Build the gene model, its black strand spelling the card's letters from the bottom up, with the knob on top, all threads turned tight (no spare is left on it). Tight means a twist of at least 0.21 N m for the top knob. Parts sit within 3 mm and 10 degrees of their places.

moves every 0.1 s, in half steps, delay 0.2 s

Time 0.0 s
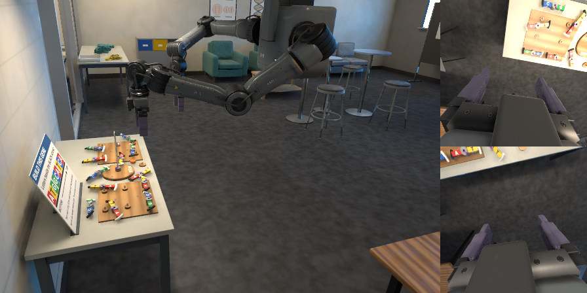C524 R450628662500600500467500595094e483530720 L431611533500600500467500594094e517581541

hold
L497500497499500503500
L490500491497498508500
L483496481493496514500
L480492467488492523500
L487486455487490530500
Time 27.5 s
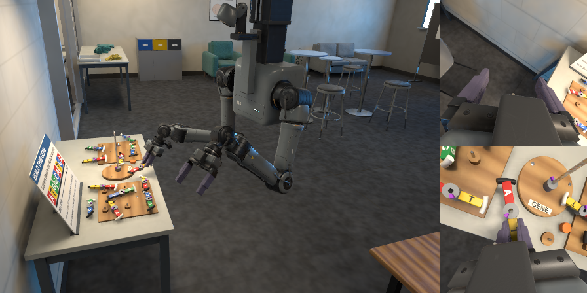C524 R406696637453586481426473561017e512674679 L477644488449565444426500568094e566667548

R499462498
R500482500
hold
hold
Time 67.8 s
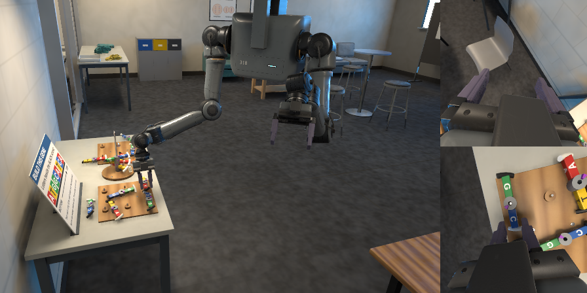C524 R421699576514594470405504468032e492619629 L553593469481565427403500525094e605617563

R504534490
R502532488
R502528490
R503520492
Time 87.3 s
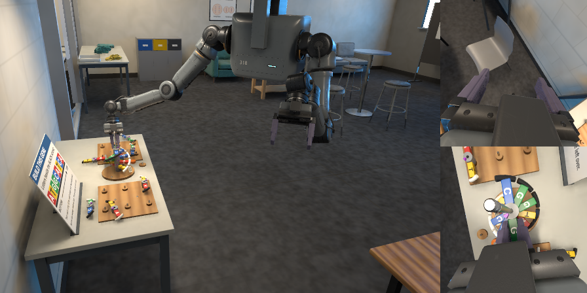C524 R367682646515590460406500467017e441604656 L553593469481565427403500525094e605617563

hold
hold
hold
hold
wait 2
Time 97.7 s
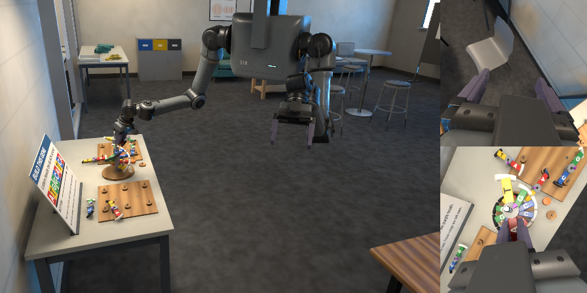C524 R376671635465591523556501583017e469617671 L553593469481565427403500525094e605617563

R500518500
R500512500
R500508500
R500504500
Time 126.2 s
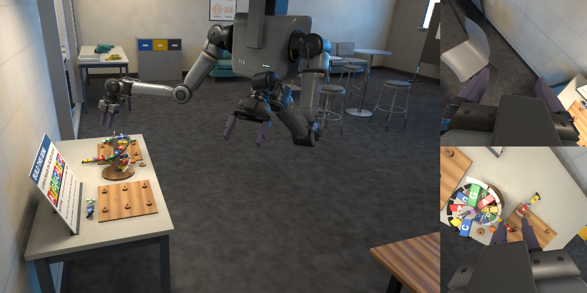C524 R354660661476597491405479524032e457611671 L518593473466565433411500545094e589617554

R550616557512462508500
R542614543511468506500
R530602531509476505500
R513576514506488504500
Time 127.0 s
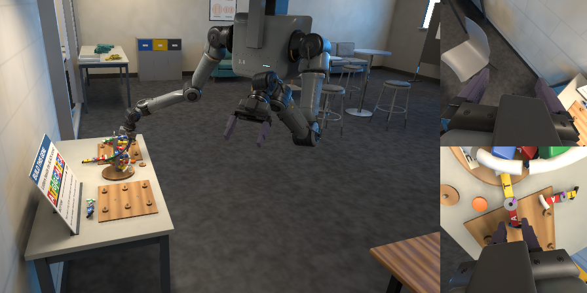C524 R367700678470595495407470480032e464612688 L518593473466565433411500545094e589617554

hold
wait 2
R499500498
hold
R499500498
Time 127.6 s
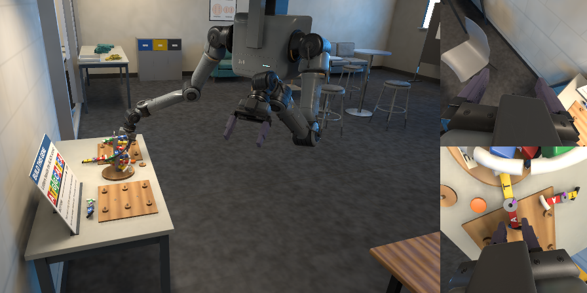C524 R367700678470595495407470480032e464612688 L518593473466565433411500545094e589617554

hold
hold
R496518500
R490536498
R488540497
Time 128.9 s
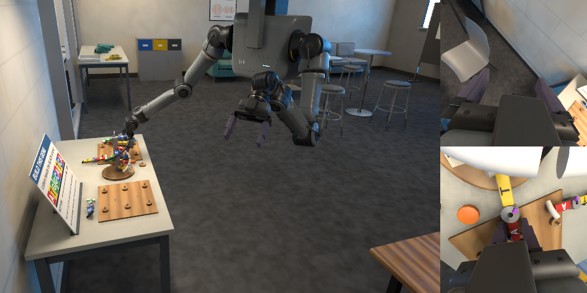C524 R363711677470595495407470480032e453607682 L518593473466565433411500545094e589617554

R500500500500500500468
hold
hold
hold
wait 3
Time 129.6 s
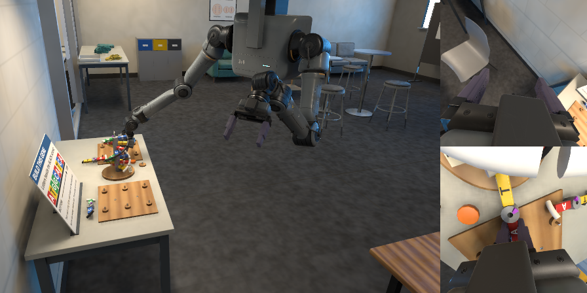C524 R363711677470595495407470480017e453606682 L518593473466565433411500545094e589617554

hold
R500484500
R502464506
R517448530
R532442556e565522551
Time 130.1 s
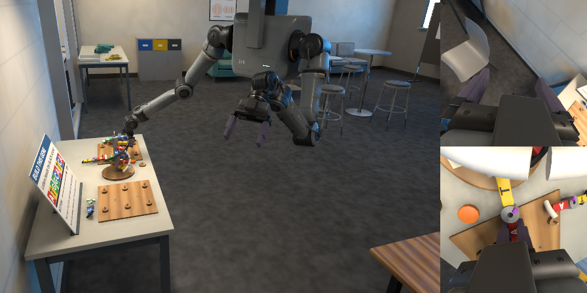C524 R363708677470595495407470480017e454607683 L518593472466565433411500545094e589617554

R555458577e574522551
R575478579e581520548
R594492558
R604494525
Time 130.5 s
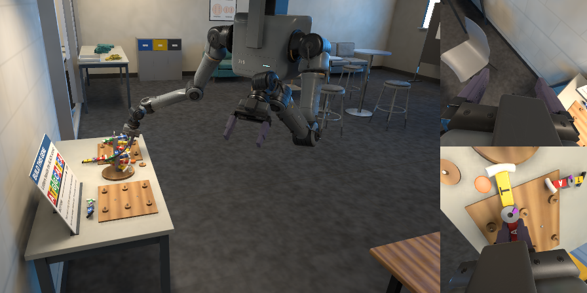C524 R372698690470595495407469480017e468612693 L518593473466565433411500546094e589617554

R598496475
R585496435
R565498413e570516475
R547498417e549512472
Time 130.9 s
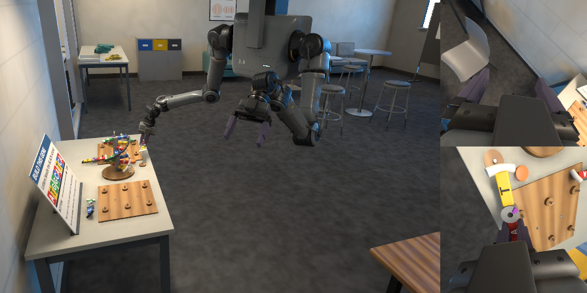C524 R396696689470595495407469480017e495617698 L518593473466565433411500545094e589617554

R527498436
R511498460
R503500481
hold
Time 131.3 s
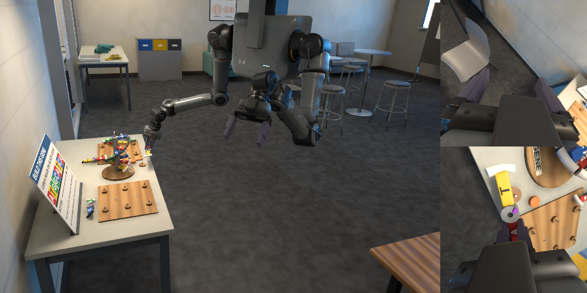C524 R403696675470595495407470480017e502619695 L518593472466565433411500545094e589617554

hold
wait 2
R500498500 L500498500
R500488500e499490498 L500490500e500490500
R500474500e499474498 L500474500e500474500
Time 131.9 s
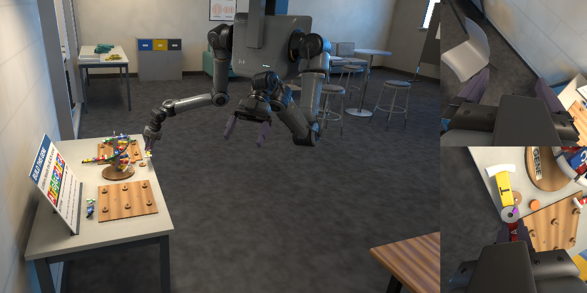C524 R403696674470595495407470480017e502619694 L518593473466565433411500545094e589617554

R500462500e499462498 L500460500e500462500
R500460500e500458500 L500460500e500458500
R500466500e498464501 L500468500e503464501
R500482500e498480501 L500484500e503480501
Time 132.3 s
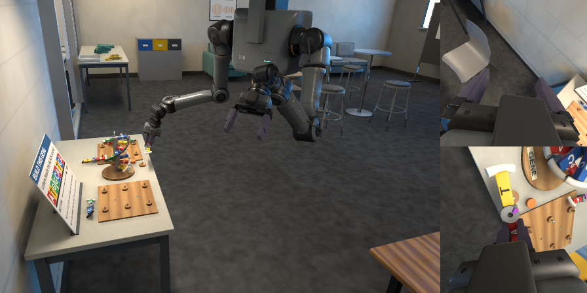C524 R403689674470595495407470480017e503614694 L518587473466565433411500545094e589612554

L500496500
hold
hold
hold
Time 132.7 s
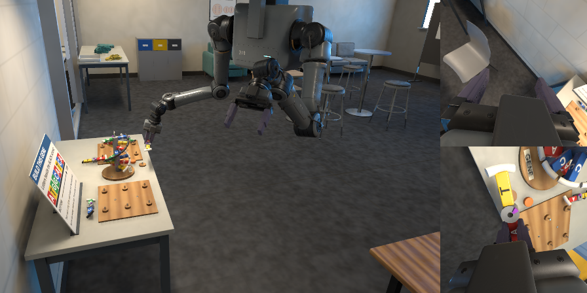C524 R403686674470595495407470480017e502609694 L518584473466565433411500545094e589607554

R508486492500506504500
R513468484498512510500
R508442468495520513500
R495418452493526514500
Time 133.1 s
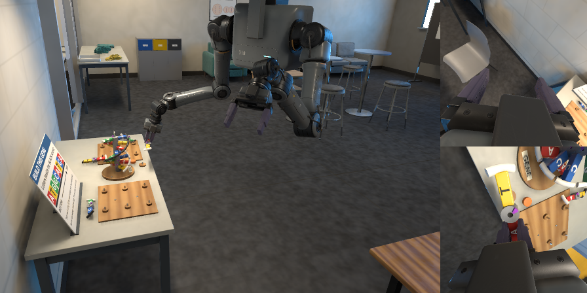C524 R405683672466594496407466485017e507609694 L518583473466565433411500545094e589607554

R472408445493528503500
R452410444494526492500
R433414446497526484500
R425424452501524476500
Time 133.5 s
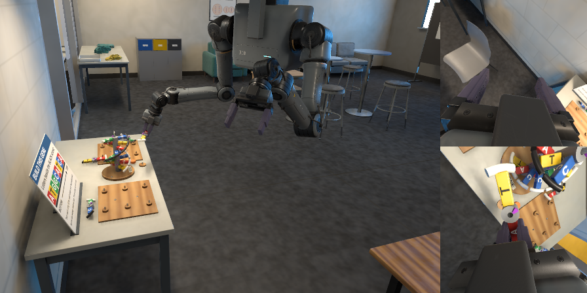C524 R400664661463593498407463505017e506611685 L518583473466565433411500545094e589607554

R417434457500522470500
R411442460503520466500
R413464465505518465500
R425488473506516467500
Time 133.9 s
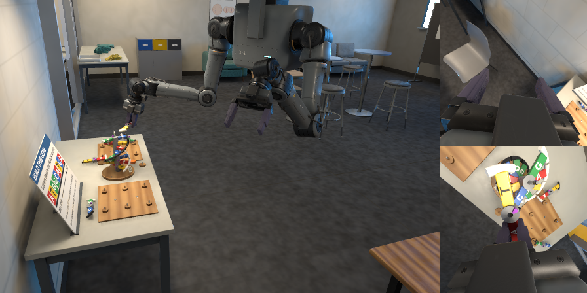C524 R382649651484599504404484521017e477610664 L518583472466565432411500545094e589607554

R457512486502510480500
R485524496501504493500
R502522499
hold
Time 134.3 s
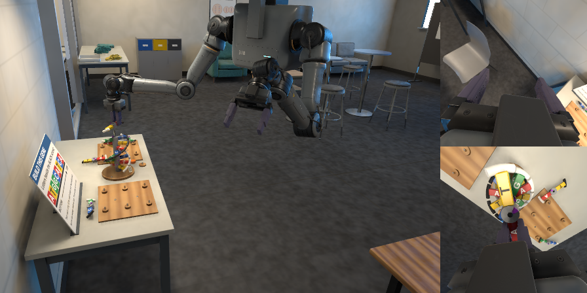C524 R372650648501600507404499529017e458602661 L518583472466565433411500545094e589607554

hold
hold
hold
R501502502499500498500
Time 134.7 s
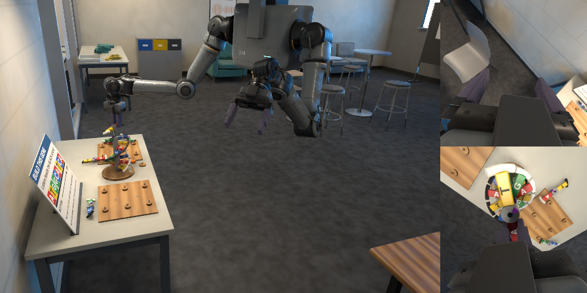C524 R372651647501600507404499529017e459602662 L518583472466565433411500545094e589607554

R501506502
R500508500
R502510499
R500510500
R500512500
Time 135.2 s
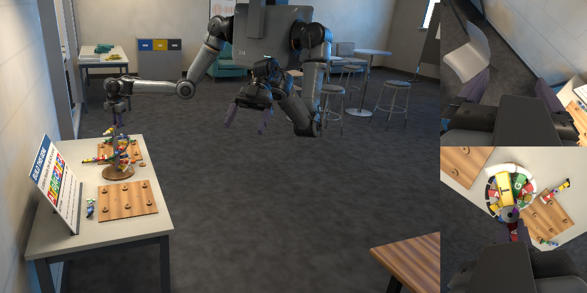C524 R372652648502600507404500529017e458602662 L518583472466565433411500545094e589607554

R500512500
R500510500
R500510500498500501500
R500510500496500502500
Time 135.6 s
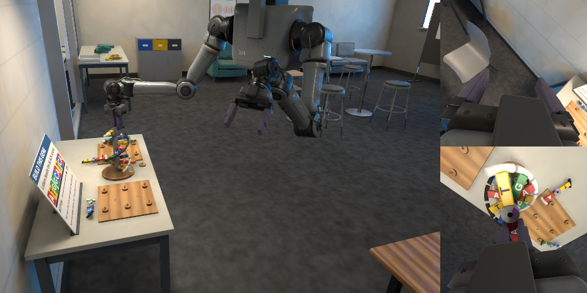C524 R372655647502600507404500529017e458602662 L518583472466565433411500545094e589607554

R500510500494500502500
R500506500
hold
hold
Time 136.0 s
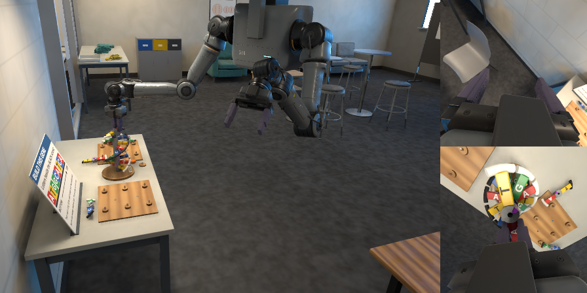C524 R372657648501600504404499529017e459602662 L518583472466565433411500545094e589607554

R500508500496500502500
R501514502492500501500
R501516502492500501500
R500514500
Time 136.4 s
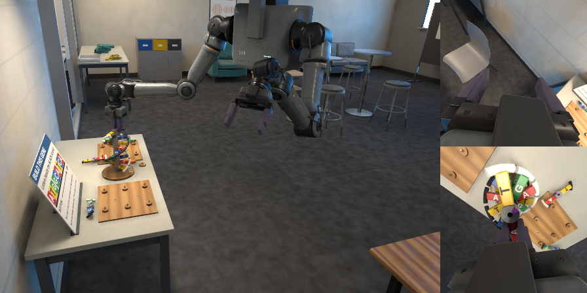C524 R372659648500600502404499529017e460603662 L518583472466565433411500545094e589607554

R500512500
R500510500
hold
hold
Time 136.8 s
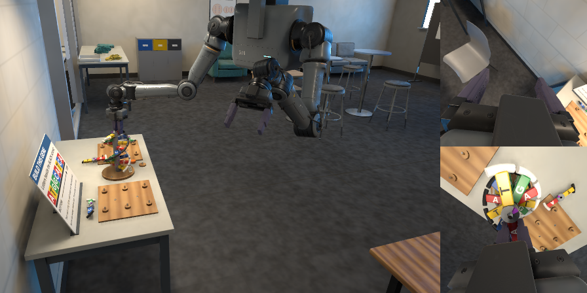C524 R372662648500600499404500529017e460603662 L518583472466565433411500545094e589607554

hold
R500500500500500500510
hold
hold
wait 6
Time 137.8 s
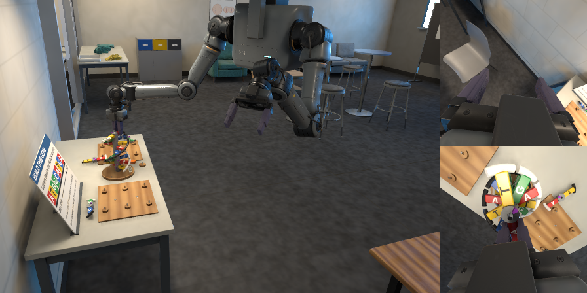C524 R372662648500600499404500529025e460603662 L518583472466565433411500545094e589607554

hold
R500490500
R500472500
R512450503502510506500
R535430511505526511500
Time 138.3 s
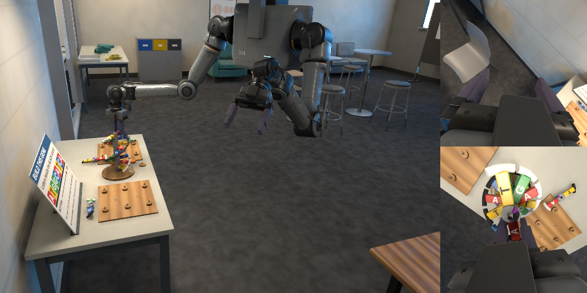C524 R372661648499600499404500529027e460603662 L518583473466565433411500545094e589607554

R560440518503542516519
R573468523501552523500
R575498527500556526500
R567516530498558527500
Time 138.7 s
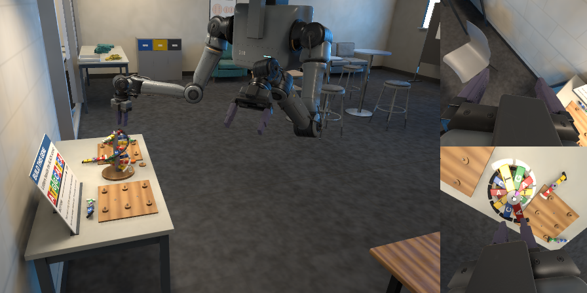C524 R381647650489599503414489551027e478610664 L518583472466565433411500545094e589607554

R556530528495558528500
R543544525493556529500
R532558523491554530500
R522572521487552531500e530474590
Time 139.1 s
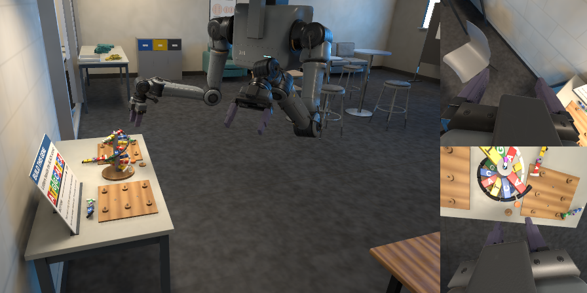C524 R395652657470595509448476582046e497611685 L518583472466565433411500546094e589607554

R514588522484552533500e521482554
R505602522482550534500e515494515
R490612522479548533500e511510476
R480620519479544533500
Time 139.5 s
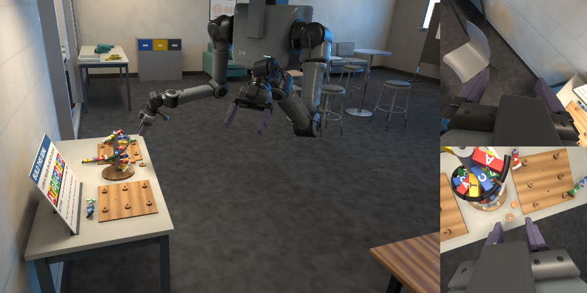C524 R399666661455588515485476596046e500608698 L518583473466565433411500545094e589607554

R471616514480538530500
R462606514482530525500
R461582510487520516500
R470550506494508507500
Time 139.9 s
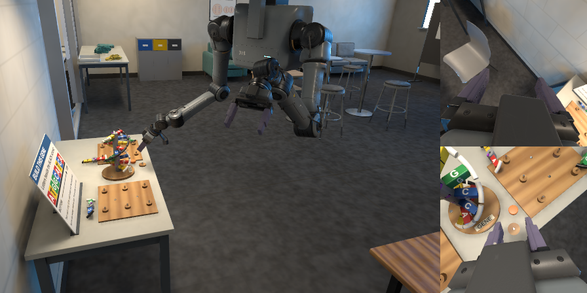C524 R395692666441578520522492597046e500611688 L518583472466565433411500545094e589607554

R481526502498502501500
hold
R499502498
hold
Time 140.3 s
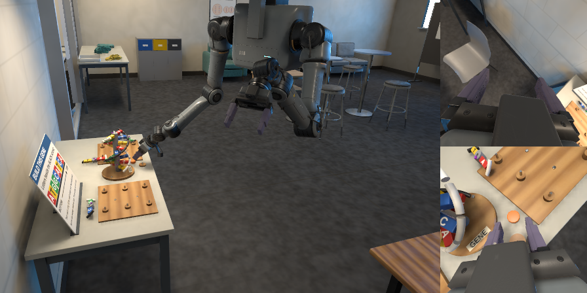C524 R388704668437574521532500595046e492612679 L518583472466565433411500545094e589607554

hold
hold
R486514504
R473528509499500503500
